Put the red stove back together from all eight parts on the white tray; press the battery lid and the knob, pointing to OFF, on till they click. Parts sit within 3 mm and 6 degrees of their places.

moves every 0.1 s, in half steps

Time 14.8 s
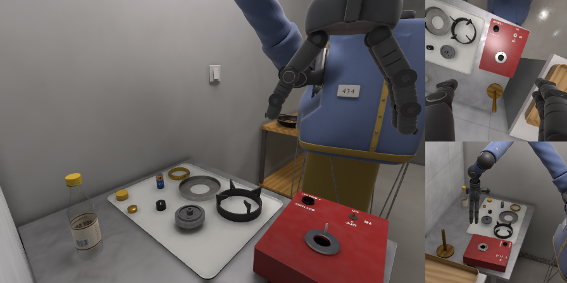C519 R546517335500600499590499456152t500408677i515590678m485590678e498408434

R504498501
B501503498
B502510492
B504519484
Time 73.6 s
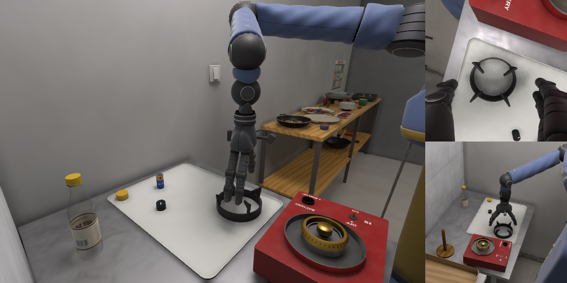C519 R520583399501600499457500410152t500409677i515591678m485591678e533457498

R489510520501502502500
R496506509
R499504504
hold
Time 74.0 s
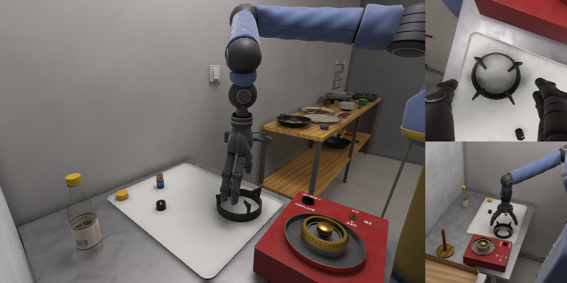C519 R519585401500600500457500410152t500409677i515591678m485591678e534458500

hold
hold
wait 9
R502508499
R502520499
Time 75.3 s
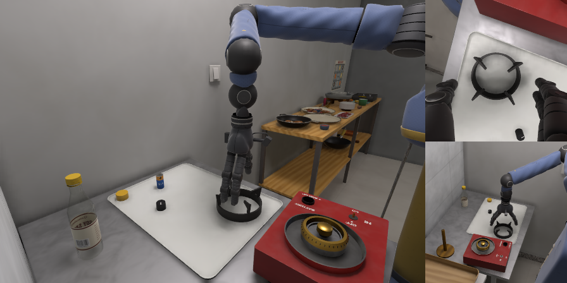C519 R519586401500600500457500410152t500409677i515591678m485591678e533459500

R502534500
R500544500498500501500e497518497
R502546500e497524497
R504542501e497538503
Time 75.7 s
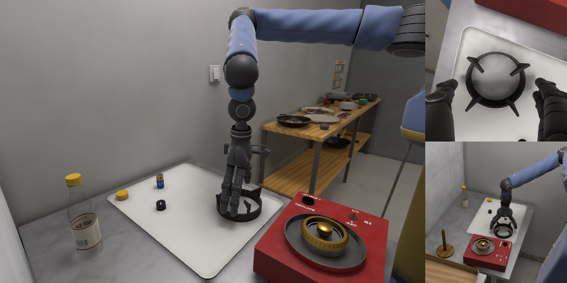C519 R519594401500600499457499410152t500409677i515591678m485591678e532463498

R502532499e499542506
R502522499e500532508
R502514499
R504508501
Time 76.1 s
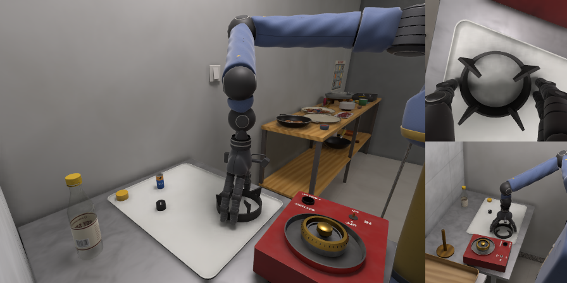C519 R519602401500600499457499410152t500409677i515591678m485591678e532469498

R502504499
R502502499t500504500i500496500m500495500
Rt500505500i500495500
hold
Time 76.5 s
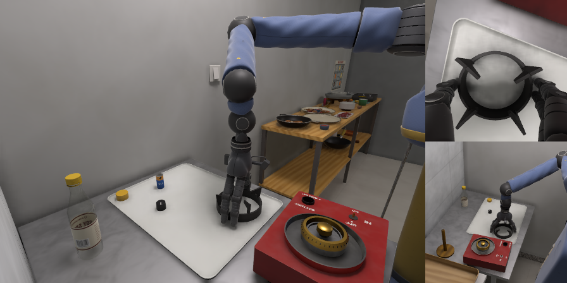C519 R519603401499600499457499410152t500412677i515587679m485587679e532470498

Rt500504500i500496500m500497500
Rt500504500i500496500m500496500
Ri500496500
Rt500498500i500496500m500497500
Ri500496499m500497499
Rm500497499
Ri500500499m500497500
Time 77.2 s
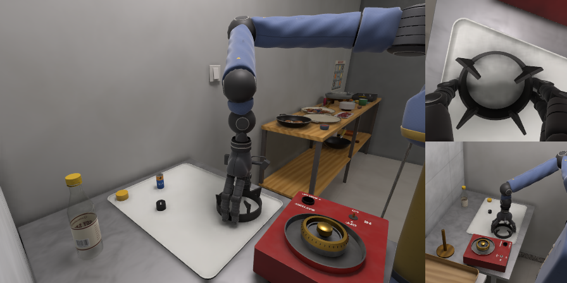C519 R519603401499600499457499410143t500413677i515579678m485579678e532470498

Ri500501500m500495500
Rm500495500
Rt500505501i500495501m500497501
Rt500515503i500487502m500491502
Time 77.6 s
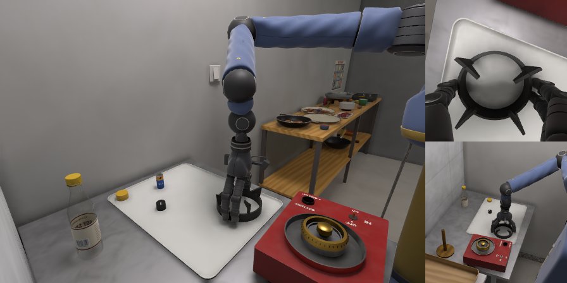C519 R519603401499600499457499410142t500414677i515579678m485577678e532470498

Rt500527504i500479503m500482503
Rt500533504i500474503m500474503
hold
Rt500532503i500472502m500472502
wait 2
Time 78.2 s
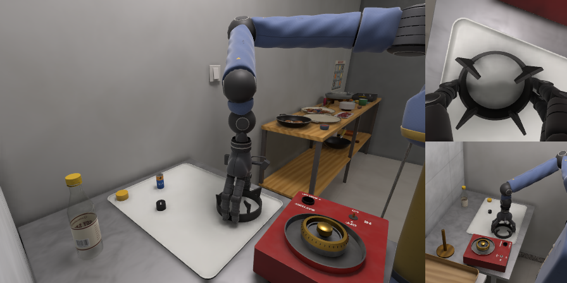C519 R519603401499600499457499410136t500418677i515577678m485576678e532470498

hold
R502488500500500500500
R502478500
R503464497500498500500
